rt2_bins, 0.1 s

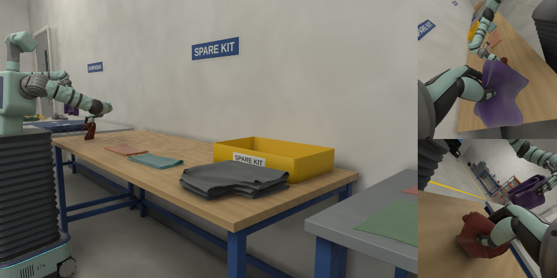R 484 11 98, -9 29 -95, -28 91 31, 16, tips 12 22 104, 18 51 105, 3 51 106. L 506 246 281, 0 0 -100, -14 99 0, 5, tips 16 -36 104, 17 -58 105, 2 -50 109. Base. Camera -705 -1923 349, 79 59 -16, 60 -80 0

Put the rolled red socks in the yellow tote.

0 128 124 137 128 127 122 250 128 128 128 128 128 128 128 128 128 128 128 128 128 128 128 255 128 128 128 128 128 128 128 128 128 128 128 128
